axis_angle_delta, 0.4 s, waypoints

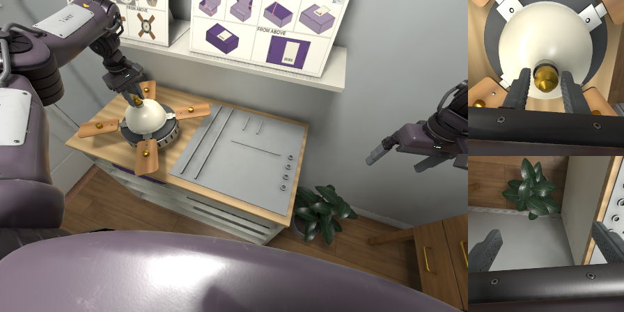R 434 -358 1092, 0 0 -100, 0 100 0, 110. L 602 477 1037, 0 0 -100, -95 32 0, 37. Base. Head 10 57. Camera 126 13 1497, 53 10 -84, 18 -98 0

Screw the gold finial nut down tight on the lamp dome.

right position: 0.0 0.0 0.0; rotation: 0.08 -0.99 -0.15 0.1
left position: 0.0 0.0 0.1; rotation: -0.10 -0.77 -0.62 0.2; gripper: 0.0
base: 0.0 0.1 0.0
